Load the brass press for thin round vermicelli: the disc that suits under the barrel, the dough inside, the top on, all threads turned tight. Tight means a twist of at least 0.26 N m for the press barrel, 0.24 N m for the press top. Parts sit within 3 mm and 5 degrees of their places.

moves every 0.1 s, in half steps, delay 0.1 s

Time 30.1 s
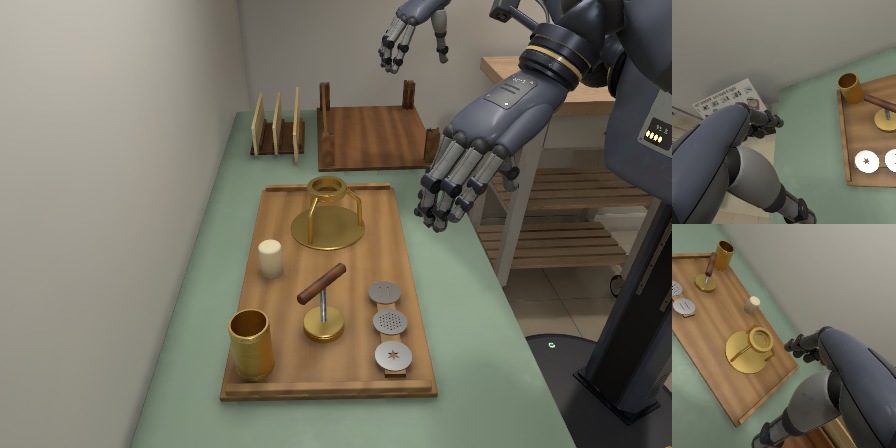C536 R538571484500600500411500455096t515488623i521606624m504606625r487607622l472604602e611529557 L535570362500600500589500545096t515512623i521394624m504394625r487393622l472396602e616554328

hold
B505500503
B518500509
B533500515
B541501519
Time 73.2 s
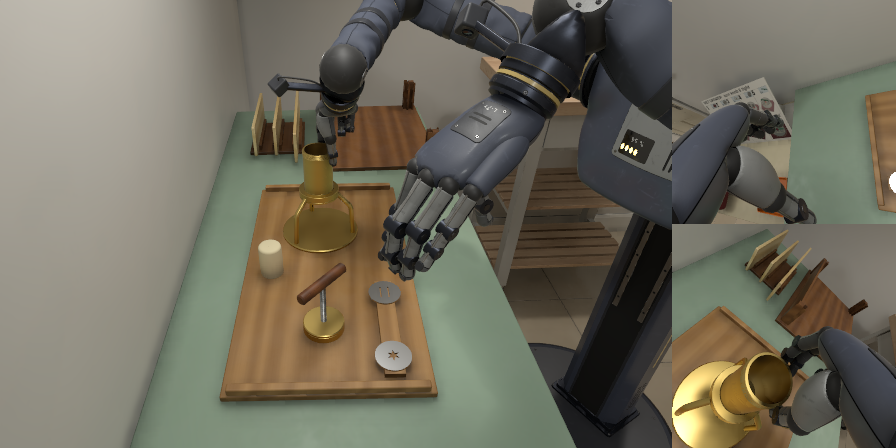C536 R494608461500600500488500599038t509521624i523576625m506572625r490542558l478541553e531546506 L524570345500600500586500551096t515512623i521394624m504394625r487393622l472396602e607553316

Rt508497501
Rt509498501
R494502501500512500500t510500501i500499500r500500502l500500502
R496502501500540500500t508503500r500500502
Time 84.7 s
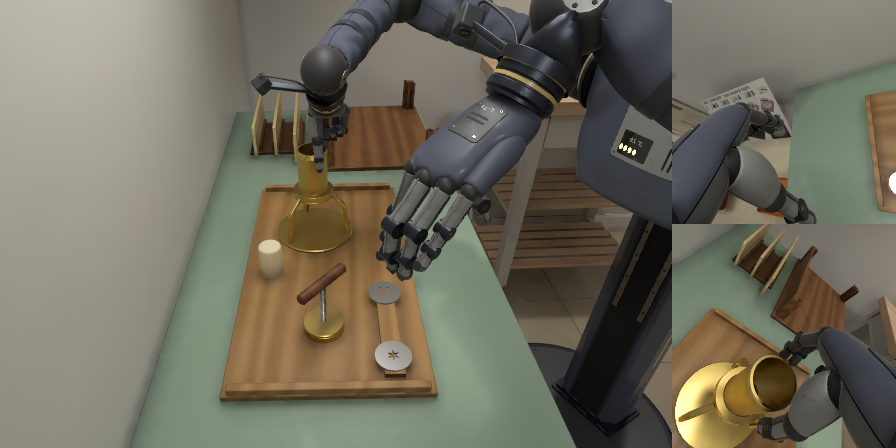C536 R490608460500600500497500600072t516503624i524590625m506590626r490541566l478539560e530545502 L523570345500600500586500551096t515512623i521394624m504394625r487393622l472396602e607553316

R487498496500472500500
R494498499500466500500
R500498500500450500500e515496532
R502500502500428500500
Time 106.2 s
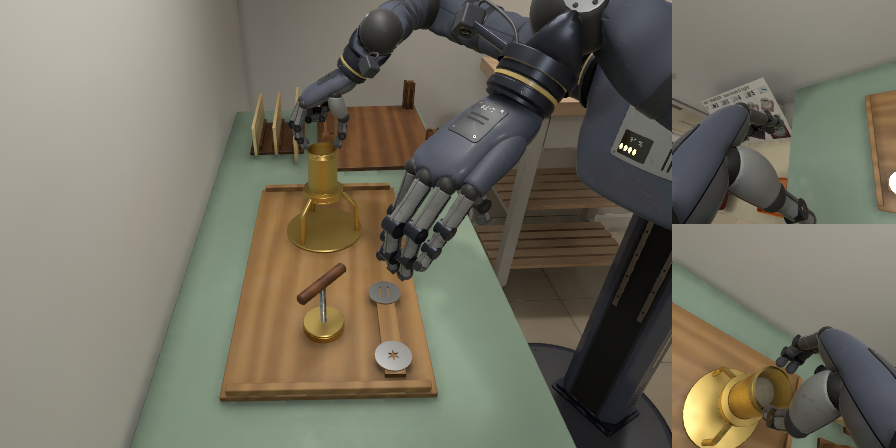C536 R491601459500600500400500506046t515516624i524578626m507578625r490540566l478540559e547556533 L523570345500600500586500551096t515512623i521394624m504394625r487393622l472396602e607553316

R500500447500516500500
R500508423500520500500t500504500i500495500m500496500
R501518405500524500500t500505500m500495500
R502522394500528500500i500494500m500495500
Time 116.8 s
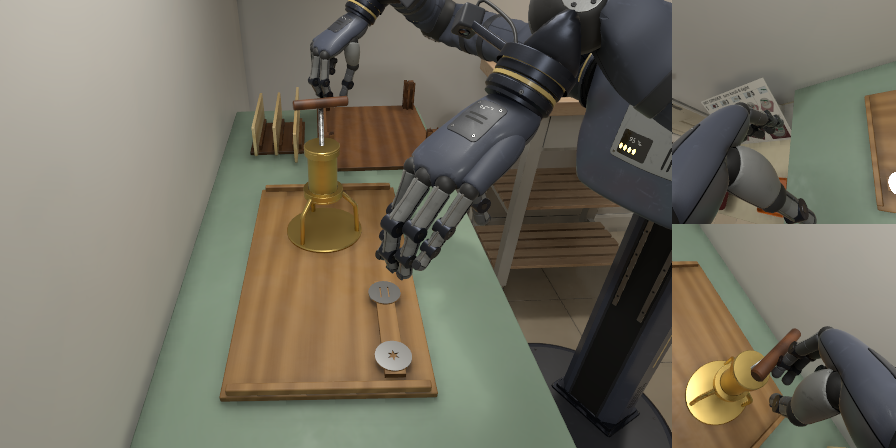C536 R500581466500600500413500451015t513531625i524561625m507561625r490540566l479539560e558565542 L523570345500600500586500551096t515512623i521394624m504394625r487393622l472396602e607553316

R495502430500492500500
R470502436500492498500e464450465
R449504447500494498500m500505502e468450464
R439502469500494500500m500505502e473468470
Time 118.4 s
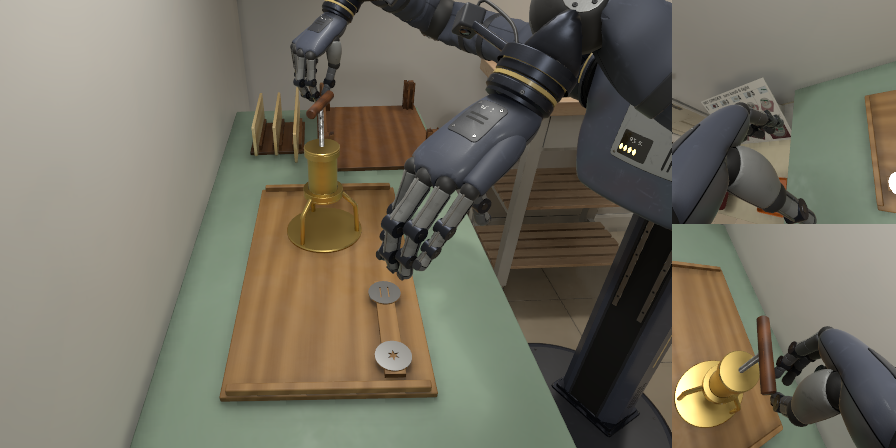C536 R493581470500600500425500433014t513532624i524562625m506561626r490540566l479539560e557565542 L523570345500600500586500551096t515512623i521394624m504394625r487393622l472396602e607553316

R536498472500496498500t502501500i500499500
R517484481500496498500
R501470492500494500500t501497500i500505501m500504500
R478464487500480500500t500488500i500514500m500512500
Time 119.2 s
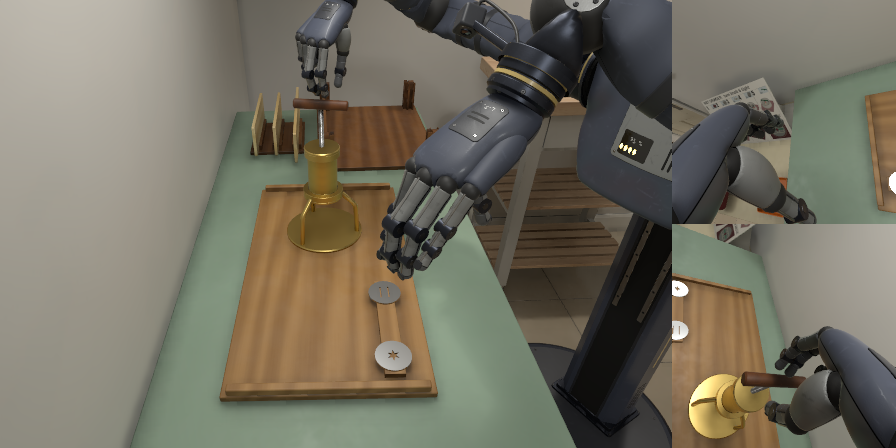C536 R495575461500600500445500417039t515520624i524574625m506574626r490540566l479539560e552558537 L523570345500600500586500551096t515512623i521394624m504394625r487393622l472396602e607553316

R495532497500498500500
R502520500500522502500
R502506498498546502500
R502498498498560500500
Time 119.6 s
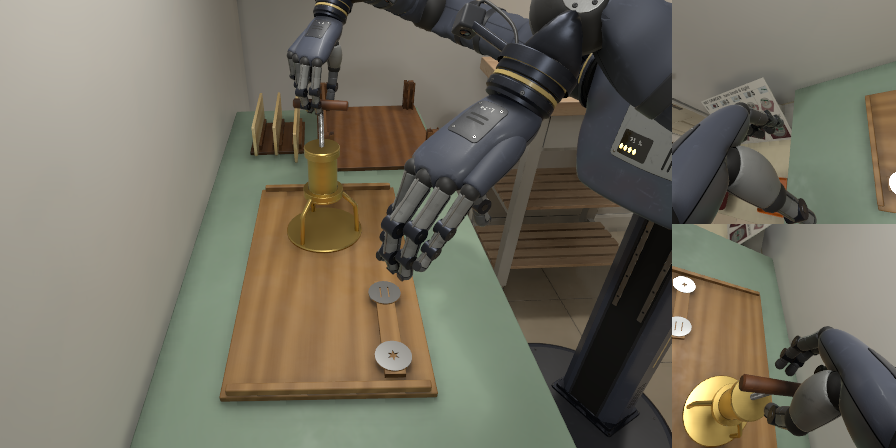C536 R492581459500600501446501416041t515519624i524575626m506575626r490540566l479539560e551558537 L523570345500600500586500551096t515512623i521394624m504394625r487393622l472396602e607553316

R500500498500566500500
R498502498500568500500
R498500498500568500500e487474484
R498500498500570500500
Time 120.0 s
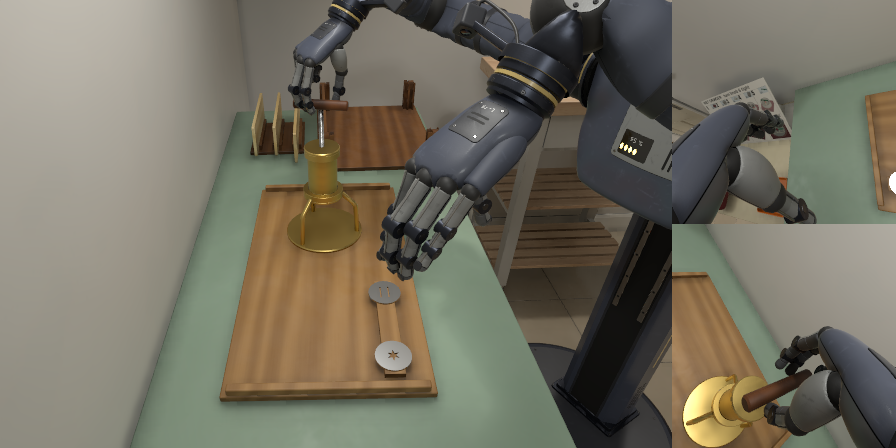C536 R492581458500600500413500451041t514519624i524575626m507575626r490540566l479539560e551558537 L523570345500600500586500551096t515512623i521394624m504394625r487393622l472396602e607553316

R498500500500570500500
R498502500500568500500t501501500m499498499
R498500500500568500500
R498500500502570500500e471456454
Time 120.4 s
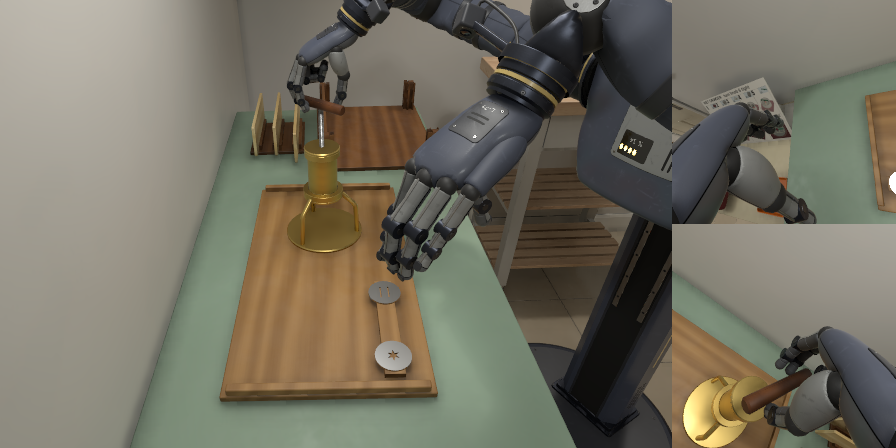C536 R492581458500600499400500501042t515519624i524575626m507575626r490540566l479539560e547551531 L523570345500600500586500551096t515512623i521394624m504394625r487393622l472396602e607553316

R498502500502570500500m499497499
R498502502500570500500e474460449
R501502504500564500500t504502500
R501500504500540500500t506503500m498496499
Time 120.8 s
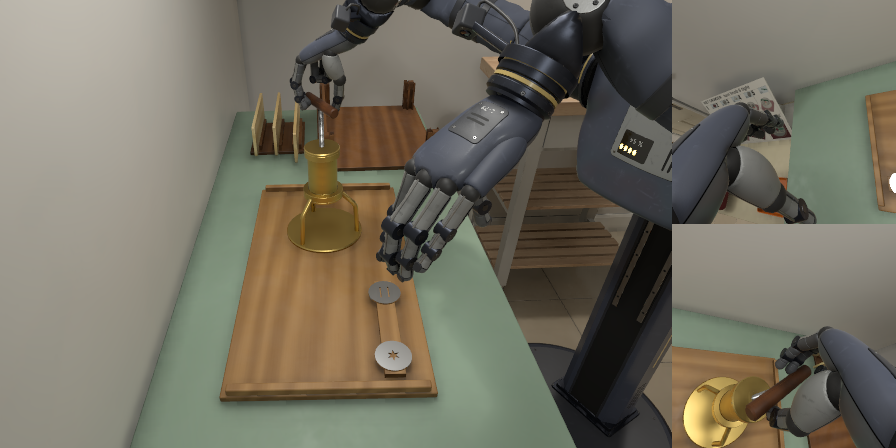C536 R491581458500600500414500551043t511517624i524575626m507576625r490540566l479539560e541542520 L523570344500600500586500551096t515512623i521394624m504394625r487393622l472396602e607553316

R503500504500516500500t508503500m498495499
Rt509504500
Rt508504500i500499500m498497500
R502500502500504500500t506507499i500497499m498497499r500500499l500500499
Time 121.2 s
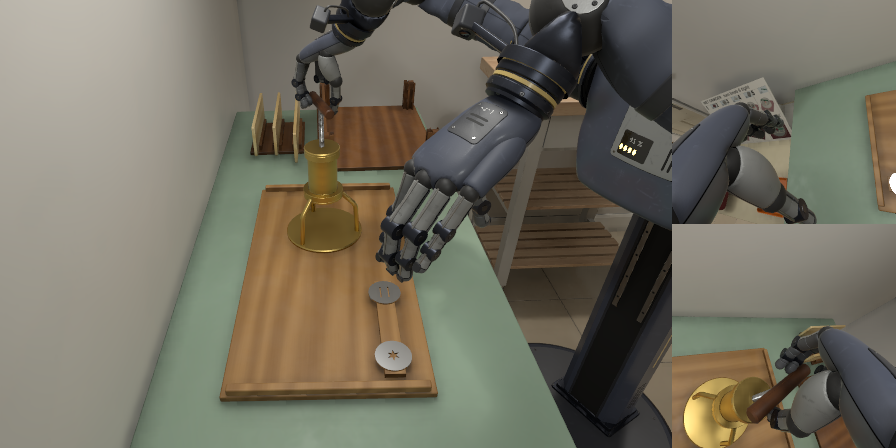C536 R491581458500600500424500565044t510517624i524575626m508577625r490540566l479539560e539540517 L523570345500600500586500551096t515512623i521394624m504394625r487393622l472396602e607553316

R503500504500518500500t506512499i500495499m498495499r500500497l501500497
R503502504500528498500i500495499m498494498
R503502504500522498500t507511499r500500497l501501497
R502500502t508509499i500499500m497492499r500500497l501500497
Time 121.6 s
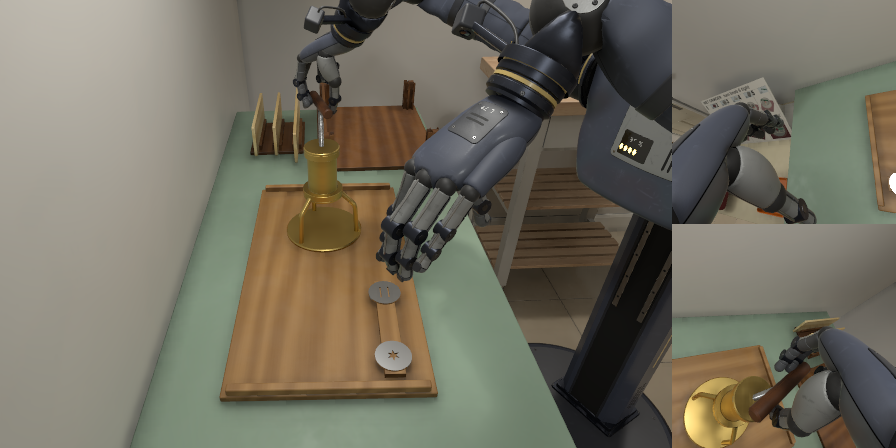C536 R491581458500600500431500572040t508520624i524570625m509579625r490540563l479539557e538539515 L523570345500600500586500551096t515512623i521394624m504394625r487393622l472396602e607553316

Rt509506500i500502500m497493499
Rt509504500m497494499r500500497l500500498
R503500504500506500500t509503500i500503500r500501498
R503502504500520500500t509502501i500502501m497495500r500501500l499501500
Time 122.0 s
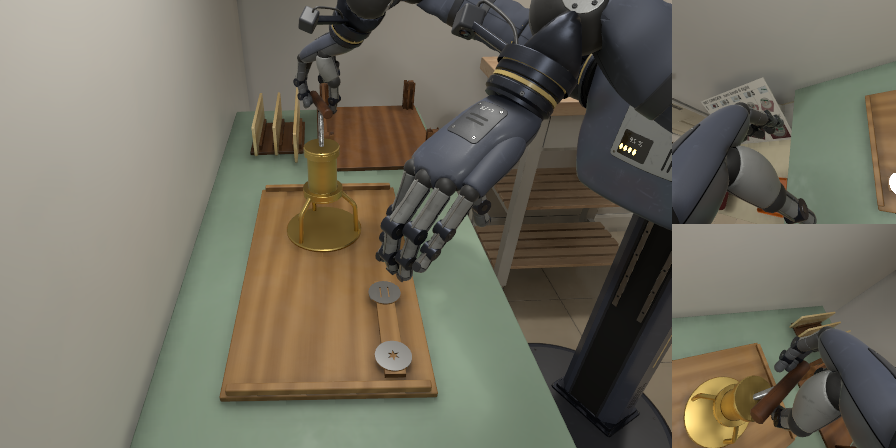C536 R491581458500600500433500574040t506520623i524570624m509579625r490540560l479539554e538539514 L523570345500600500586500551096t515512623i521394624m504394625r487393622l472396602e607553316

R501502504500534498500t509504501m497494500l500501501e494482477
R502500502498528498500t510507500i500499500m496493499
Rt512506501
R502502502t512504501i500500499
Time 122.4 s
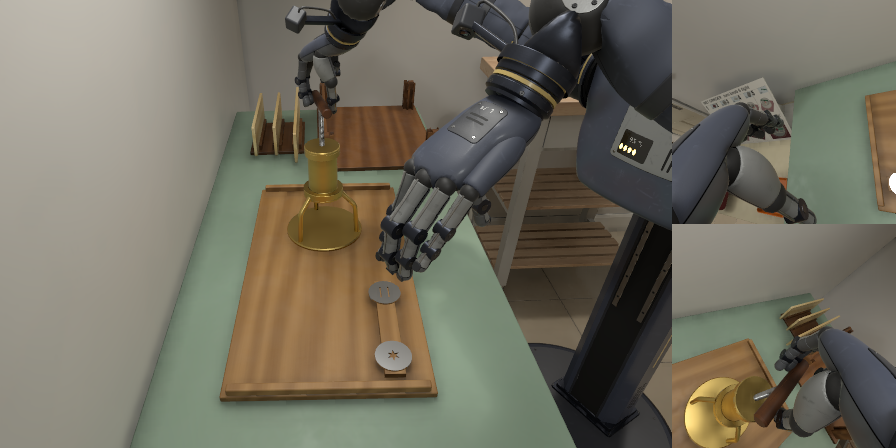C536 R490581458500600500445500584041t503520623i524572625m510580626r490541560l479540555e537537511 L523570345500600500586500551096t515512623i521394624m504394625r487393622l472396602e607553316

Rt512503501i500501500m496493499
R502502502500500500500t513502501r500500501l500500501
R503500506500480498500i500501501m496494500r500500502
R505498509500458498500m496495499l500499502
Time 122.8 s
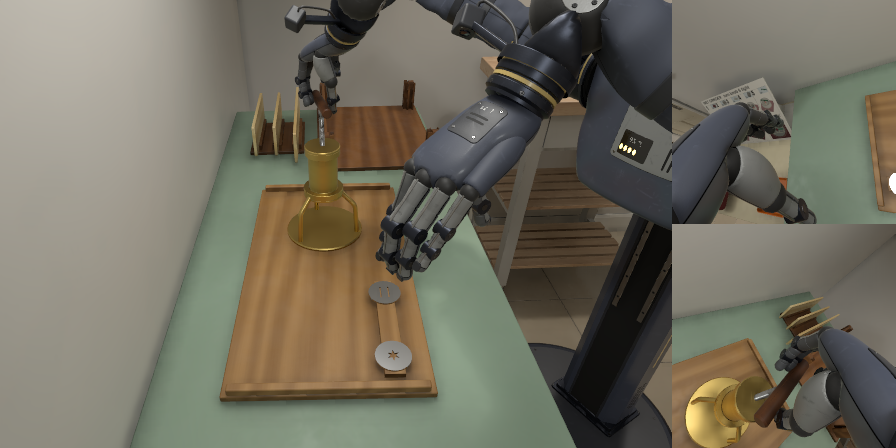C536 R490581459499600500444499583042t503519623i524572625m510579626r490541561l479540555e537537511 L523570345500600500586500551096t515512623i521394624m504394625r487393622l472396602e607553316

R505496507500446500500i500501500r500500502e524518549
R503492504500446500500t506503500e525514545
R502482502498460500500t502504500i500499500l501500501
R504472499498474500500t500502500m500499500
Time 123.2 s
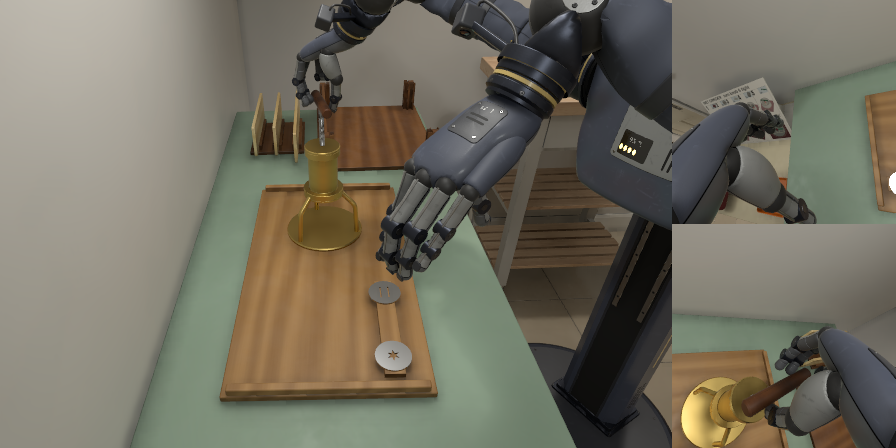C536 R491581460500600500418500557041t514519624i524573625m507576625r490541563l478539557e541540520 L523570345500600500586500551096t515512623i521394624m504394625r487393622l472396602e607553316

R510452498500472500500t499499500i500501500m500501500l500500501
R524440500500462500500t500493500i500506500m500506500r500499501
R558454507500458500500t501485500i500514500m500514500r500500502l500500501
R589478511500460500500t501485500i500514500m500513500r500500502l500500501
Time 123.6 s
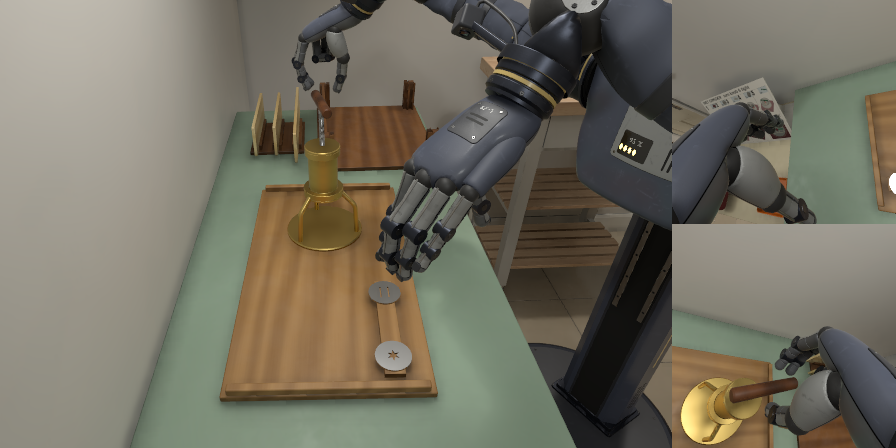C536 R494571460500600500407500536042t514519624i524575625m506577625r490541564l479539558e545541525 L523570345500600500586500551096t515512623i521394624m504394625r487393622l472396602e607553316

R601490513500462500500i500510500l500500501
R601494511500464500500t500496500
R594496508500466498500
R582496508502470498500
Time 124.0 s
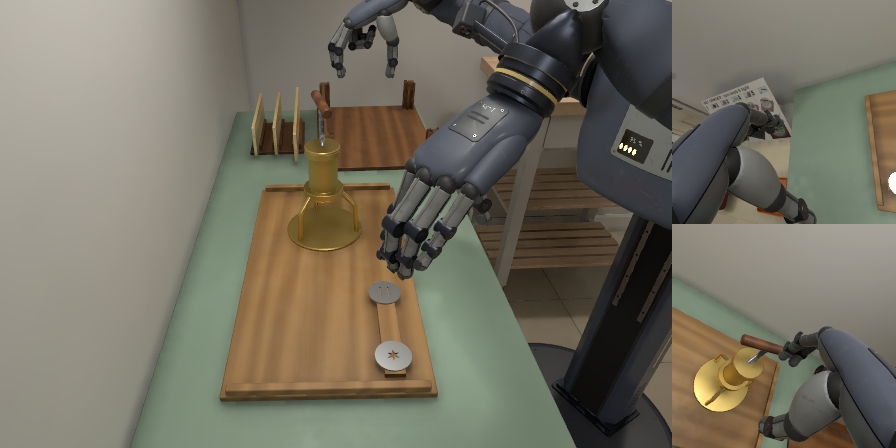C536 R514568462499600500400499507070t515504625i524589625m506589625r490541565l478539559e552550535 L523570345500600500586500551096t515512623i521394624m504394625r487393622l472396602e607553316

R560496507502478498500
R537498504500486498500
R518500501
R504500499500498498500
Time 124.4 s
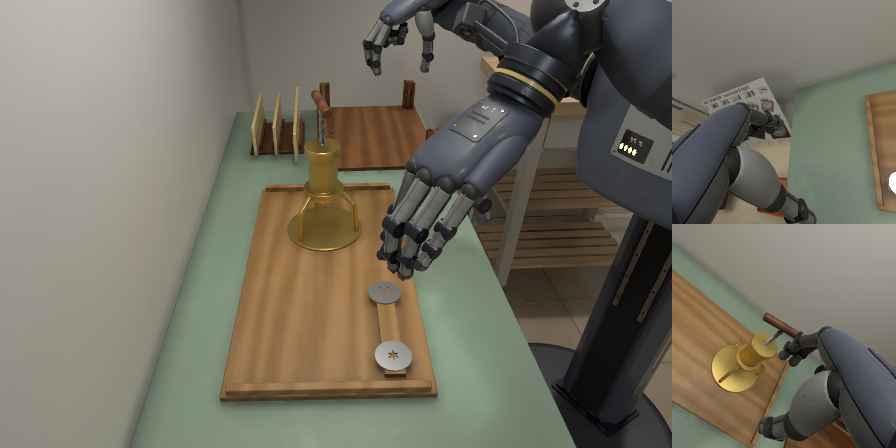C536 R528567464499600500401499489070t515504625i524589625m506589625r490541565l478539559e555555539 L524570345500600500586500551096t515512623i521394624m504394625r487393622l472396602e607553316

hold
R500500500
hold
hold
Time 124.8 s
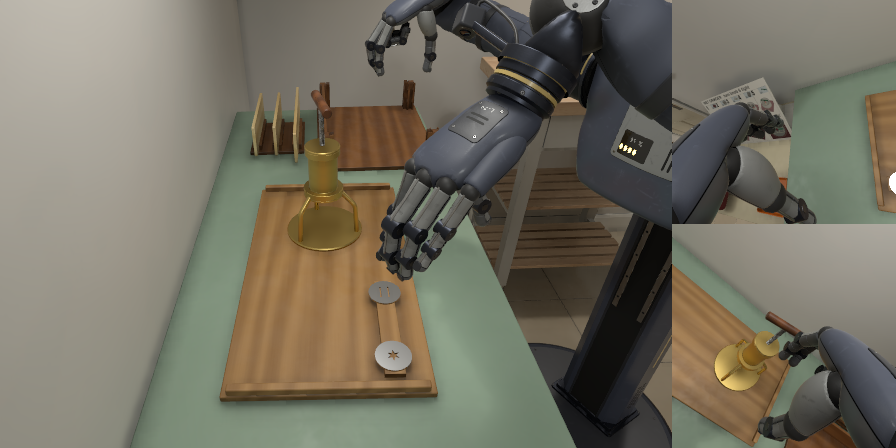C536 R528567464500600500401500488070t515504625i524589625m506589625r490541565l478539559e555555539 L523570345500600500586500551096t515512623i521394624m504394625r487393622l472396602e607553316

hold
hold
hold
hold
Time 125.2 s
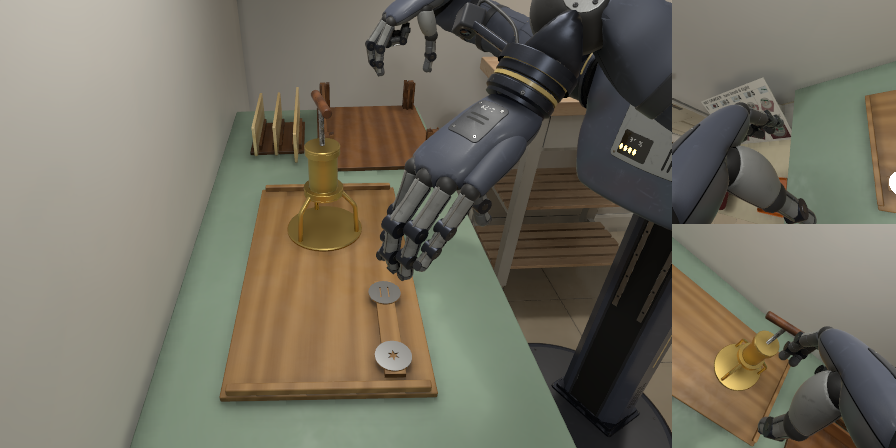C536 R528567464500600500401500488070t515504625i524589625m506589625r490541565l478539559e555555539 L523570345500600500586500551096t515512623i521394624m504394625r487393622l472396602e607553316

hold
hold
hold
hold
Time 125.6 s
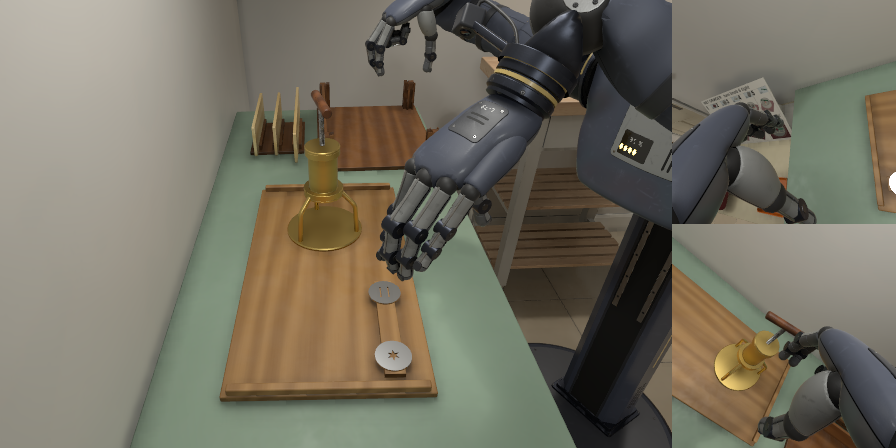C536 R528567464500600500401500488070t515504625i524589625m506589625r490541565l478539559e555555539 L523570345500600500586500551096t515512623i521394624m504394625r487393622l472396602e607553316

done
